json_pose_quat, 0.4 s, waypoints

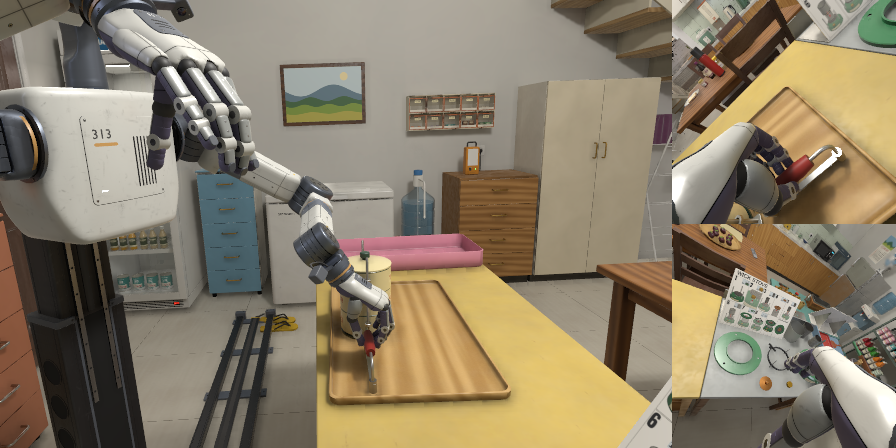R 536 -233 476, 0 0 -100, 100 0 0, 96, tips 15 -12 123, 21 106 124, 4 106 125, -13 107 122, -28 104 102. L 546 177 77, 0 -1 -100, -95 -33 0, 15, tips 16 -30 124, 21 -61 126, 4 -60 125, -12 -56 122, -28 -56 109. Base. Camera 844 -547 503, -44 87 -23, 90 44 -4
{"right": {"position": [0.536, -0.233, 0.476], "rotation": [0.000, -0.707, -0.707, 0.000], "gripper": 0.096, "thumb": [0.015, -0.012, 0.123], "index": [0.021, 0.106, 0.124], "middle": [0.004, 0.106, 0.125], "ring": [-0.013, 0.107, 0.122], "little": [-0.028, 0.104, 0.102]}, "left": {"position": [0.546, 0.177, 0.077], "rotation": [0.003, 0.814, -0.580, 0.002], "gripper": 0.015, "thumb": [0.016, -0.030, 0.124], "index": [0.021, -0.061, 0.126], "middle": [0.004, -0.060, 0.125], "ring": [-0.012, -0.056, 0.122], "little": [-0.028, -0.056, 0.109]}, "base": [0.000, 0.000, 0.000]}

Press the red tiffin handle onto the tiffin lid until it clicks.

{"left": {"position": [0.547, 0.178, 0.146], "rotation": [0.003, 0.815, -0.580, 0.002], "gripper": 0.001, "thumb": [0.018, -0.058, 0.114], "index": [0.020, -0.044, 0.119], "middle": [0.004, -0.053, 0.122], "ring": [-0.012, -0.052, 0.120]}}
